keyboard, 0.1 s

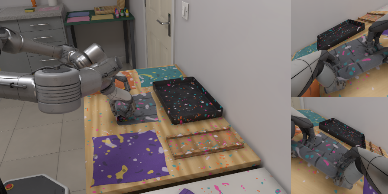R -130 597 926, -16 98 14, 97 13 22, 34, tips 15 27 134, 25 74 135, 7 80 135, -11 74 131. L -157 598 1071, -9 98 -20, -97 -13 -22, 36, tips 14 -25 133, 25 -76 135, 7 -77 135, -11 -76 132. Base. Camera 1427, -2 49 87, 100 4 0

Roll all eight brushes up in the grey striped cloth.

R> r1 k1 j3 x18 L> d1 r1 k1 j3 x19
